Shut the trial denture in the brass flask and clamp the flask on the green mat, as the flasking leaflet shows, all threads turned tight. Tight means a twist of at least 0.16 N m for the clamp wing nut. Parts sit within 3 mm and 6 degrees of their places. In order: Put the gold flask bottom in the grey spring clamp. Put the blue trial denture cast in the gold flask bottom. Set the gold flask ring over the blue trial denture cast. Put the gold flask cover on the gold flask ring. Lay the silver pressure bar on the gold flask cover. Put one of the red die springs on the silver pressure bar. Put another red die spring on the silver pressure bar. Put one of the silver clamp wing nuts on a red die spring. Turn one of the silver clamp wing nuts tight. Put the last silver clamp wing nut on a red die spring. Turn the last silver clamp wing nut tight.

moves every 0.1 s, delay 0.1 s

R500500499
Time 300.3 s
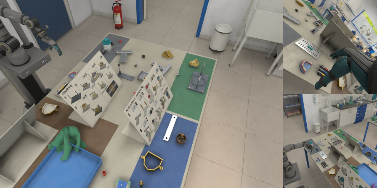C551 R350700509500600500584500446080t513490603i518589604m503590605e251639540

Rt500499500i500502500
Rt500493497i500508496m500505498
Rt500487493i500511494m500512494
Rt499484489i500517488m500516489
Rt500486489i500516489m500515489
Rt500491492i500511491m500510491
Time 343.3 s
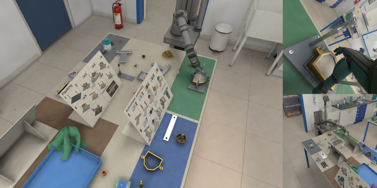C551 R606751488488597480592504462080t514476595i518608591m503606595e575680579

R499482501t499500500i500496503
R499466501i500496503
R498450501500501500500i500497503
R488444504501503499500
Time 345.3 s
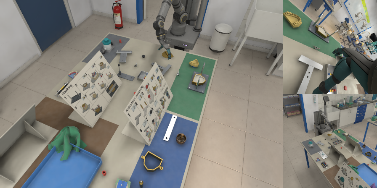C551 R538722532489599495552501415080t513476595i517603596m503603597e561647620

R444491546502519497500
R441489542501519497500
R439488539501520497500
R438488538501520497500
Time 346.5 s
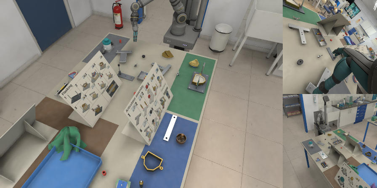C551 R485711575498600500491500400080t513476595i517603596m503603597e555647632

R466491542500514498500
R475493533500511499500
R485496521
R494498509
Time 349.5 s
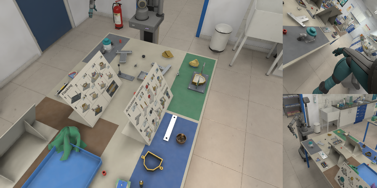C551 R385709663500600500477500403080t513476595i517603596m503603597e462649711

B482435500
B483439500
B485444500
B486449500
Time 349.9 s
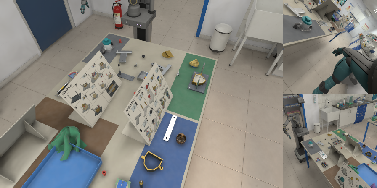C551 R364709680500600500477500403080t513476595i517603596m503603597e442649727

B487454500
B489460500
B491466501
B493472501
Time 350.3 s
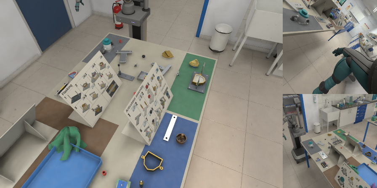C551 R351709691500600500477500403080t513476595i517603596m503603597e428649739

B494478500
B496485500
B498493500
B500497502
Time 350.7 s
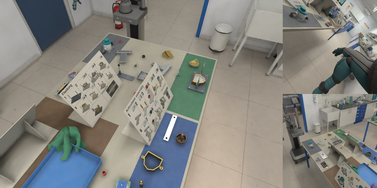C551 R345709696500600500477500403080t513476595i517603596m503603597e423649743

R501499498500500500500 B502495506
B503489513
B505482521
B507476528
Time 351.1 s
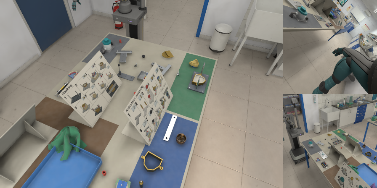C551 R344709692500600500481500402080t513476595i517603596m503603597e419649743

B510470535
B511465542
B513460548
B515455554
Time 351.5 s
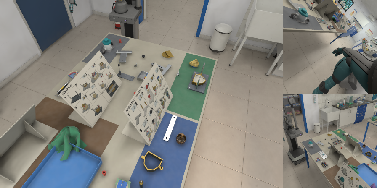C551 R338709681500600500492500400080t513476595i517603596m503603597e407649739

B517450559
B519446565
B520442570
B522439574
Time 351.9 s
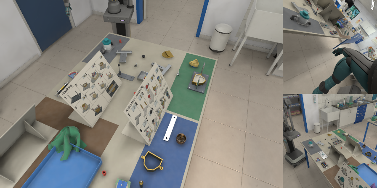C551 R332709661500600500510500401080t513476595i517603596m503603597e389649731

B523436577
B524433581
B525430584
B526429586
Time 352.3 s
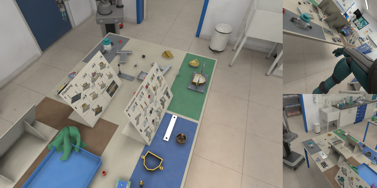C551 R329709635500600500532500405080t513476595i517603596m503603597e369649716

B527428588
B527427589
B527426589
B527427589
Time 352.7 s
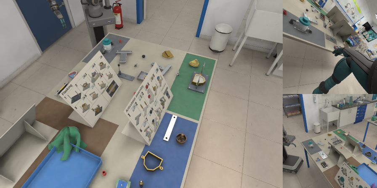C551 R333709607500600500555500417080t513476595i517603596m503603597e352649695

B527427588
B526428586
B525430584
B525433582
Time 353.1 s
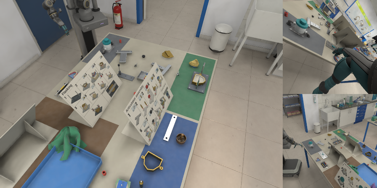C551 R344709581500600500574500433080t513476595i517603596m503603597e340649671

B524435580
B522437576
B520441571
B519445566
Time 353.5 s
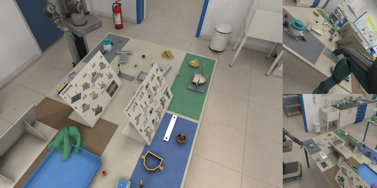C551 R358709560500600500587500450080t513476595i517603596m503603597e335649648

B518449562
B516453556
B514458550
B512463544
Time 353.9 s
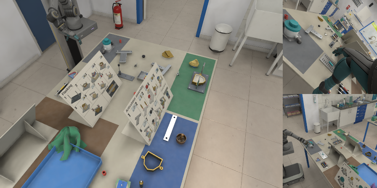C551 R372709547500600500594500465080t513476595i517603596m503603597e335649630

B510468538
B508474531
B506480524
B504486516
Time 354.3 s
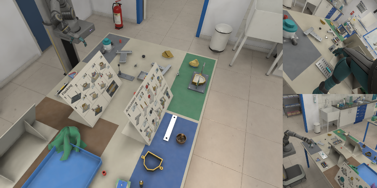C551 R381709541500600500597500474080t513476595i517603596m503603597e336649620

B502492509
hold
hold
hold
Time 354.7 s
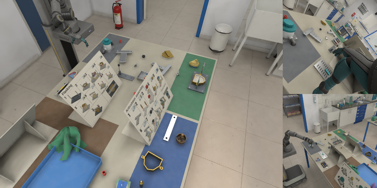C551 R383709540500600500597500476080t513476595i517603596m503603597e336649618

hold
R496507487500503500500t500501501i500496503m500499502
R490515474500507500500t500505504i500490506m500493505
R483524459500512500500t500511506i500486508m500488507
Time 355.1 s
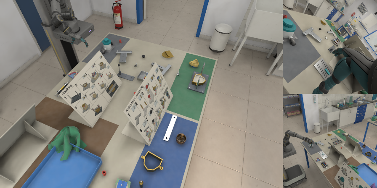C551 R382710538500600500596500473080t513478597i517599599m503601599e336650616

R478530450500514500500t500510505i500487506m500487506
R474533445500516500500t500507504i500493503m500489504
R471534444500516500500t500505503i500496502m500496502
R469535445499516500500t500504502m500497501
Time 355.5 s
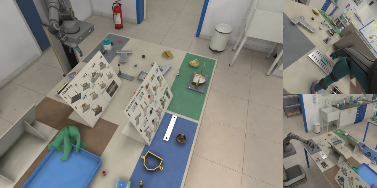C551 R374720521500600501591500458080t513488603i517588605m503588605e336659605

R470535450499515500500i500497501
R477536463499512501500t500508502i500494501m500496500
R485536476499508500500t500501500i500502499m500501500
R492535488499505500500t500509502i500497500m500497500
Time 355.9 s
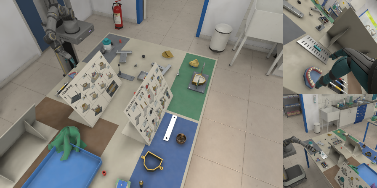C551 R366732508500600501584500446076t513494604i517580607m503585605e335671596

R497531495t500499500i501505499m500501500
R499522498
Rm500501500
Ri500503499
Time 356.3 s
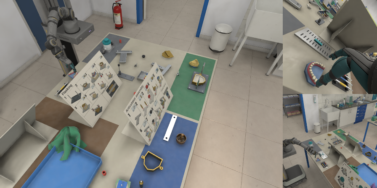C551 R365740506500600500583500444079t513493604i518584606m503586605e334674594

hold
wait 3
R502500501
hold
hold
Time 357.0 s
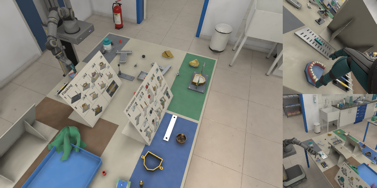C551 R365740507500600500583500444079t513493604i518583606m503586605e334674594

hold
hold
R499510500
R498520500500500501500
R498526500
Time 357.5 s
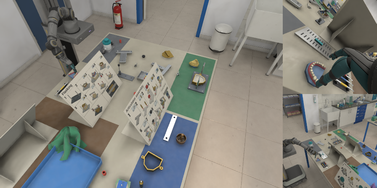C551 R365741507500600500583500444079t513493604i518583606m503586605e334674594

R499525500
R500521500
R500517501
R500514501
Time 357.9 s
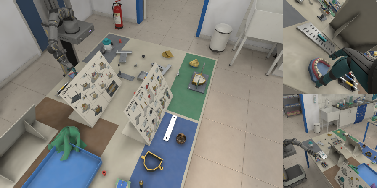C551 R365749507500600500583500444079t513493604i518583606m503586605e334677592

R500511500
R500508500
hold
hold
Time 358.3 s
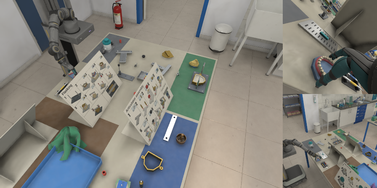C551 R365753507500600500583500444079t513493604i518583606m503586605e334679592

hold
hold
Rt500505500i500499499m500496500
Ri500499499
Rt500505500i500500499m500495500
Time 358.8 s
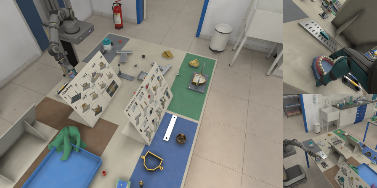C551 R364753507500600500583500444072t513497605i518581607m504583605e333679592

Rt500504500i500502499m500495500
Rt500505500i500507498m500495500
Rt500505500m500495500
Rt500505500m500495500
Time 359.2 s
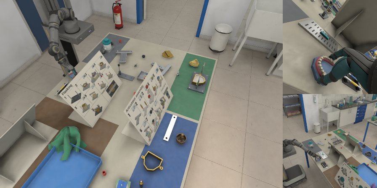C551 R364753507499600500583500444066t513501605i518583606m504577605e333679592

Rt499500500m500495500
Rt500499500m500495500
Rt500501500m500500499
Rt500508501i500499501m500499500
Rt500515500i500495501m500498500
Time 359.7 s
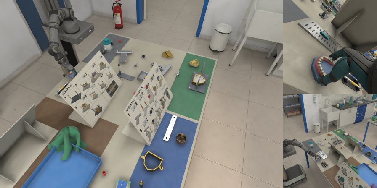C551 R364753507500600500583500444066t513501604i518585606m504575605e333679592

Rt500518500i500492502m500495500
Rt500514499m500493499
R500496500i500494501m500489499
R500488500
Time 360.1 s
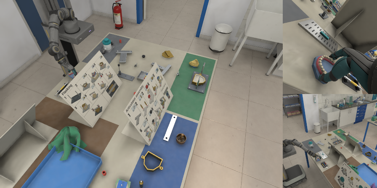C551 R364753507500600500583500444060t513507605i518581607m503579605e333678592

R500474500t500512499
R501458500500501500500t500513499i500499500m501487499
R505447503
R514442508500499500500
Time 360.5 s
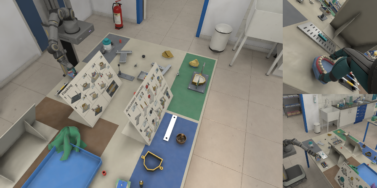C551 R364745507499600500583500444057t514507605i518577607m503578605e334674594

R526446516500497500500
R538456524501494500500
R547467532501493500500
R553476538501491500500
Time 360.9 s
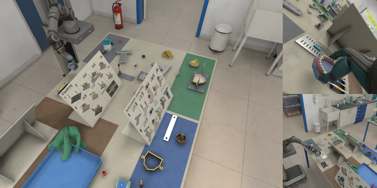C551 R372728512499600500584500446057t514507605i518577607m503578605e338665600

R555481542500490500500
R554483544500489500500
R551484546500489500500
R549484548500489500500t498513499
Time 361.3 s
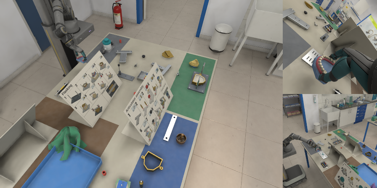C551 R390722525499600500590500456057t514507605i518577607m503578605e342658608

R547484550500489500500
R546483552501489500500
R544483554501489500500
R541483555501489500500
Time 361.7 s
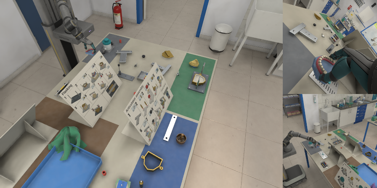C551 R405717541499600500594501467057t513507605i518577607m503578605e345652616

R537484555500489500500
R533484553500489500500
R528485549500490500500
R524487544501491500500
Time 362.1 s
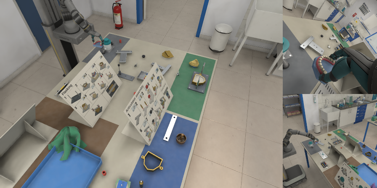C551 R416712558499600499598501479057t513507605i518577607m503578605e346647624

R517490534501493500500
R510494521
R505497510
hold
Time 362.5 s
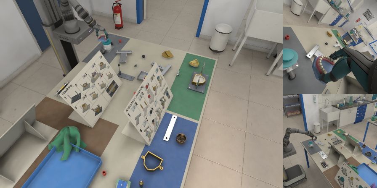C551 R422709569499600500599501486057t513507605i518577607m503578605e346645627

hold
hold
hold
B499503497
B498508491
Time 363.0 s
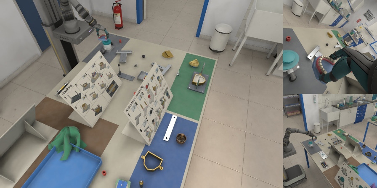C551 R422709569499600500599501486057t513507605i518577607m503578605e346645628

B496514483
B495521475
B493527468
B492533462
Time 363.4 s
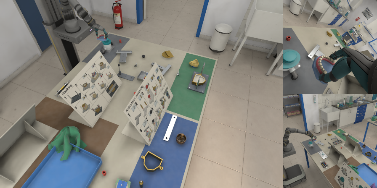C551 R418709570499600500598501480057t513507605i518577607m503578605e346645634

B491538455
B490544449
B489549443
B488554437
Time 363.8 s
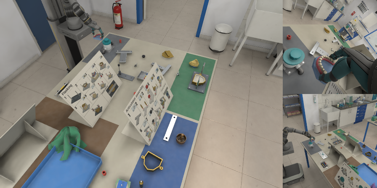C551 R410709574499600501595501468057t513507605i518577607m503578605e346645648

B488558432
B487562428
B486566423
B486569419
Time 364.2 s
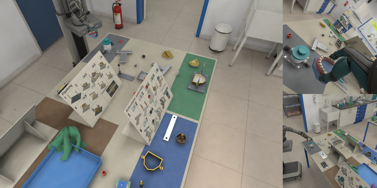C551 R398709582500600501586501450057t513507605i518577607m503578605e350645667

B486571417
B485573415
B485575413
B485576411
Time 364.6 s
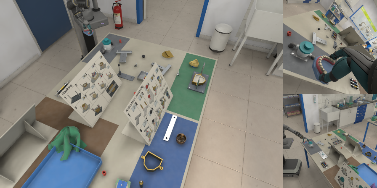C551 R386709594500600501572501431057t513507605i518577607m503578605e360645688

Rt500513499i499500500m501487499 B485577411
B485577411
B486576411
B486575412
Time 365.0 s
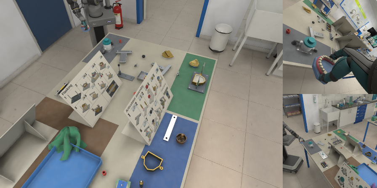C551 R377709610500600501552501415058t513507605i517577607m503578605e376645707

B486573415
B485571418
B486568420
B487565424
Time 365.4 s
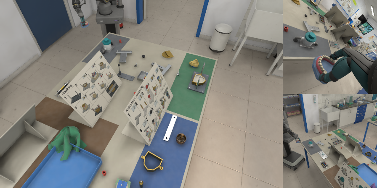C551 R372709626500600501530501405058t513507605i517577607m503578605e394645721

B487562428
B487558433
B488553438
B490548443
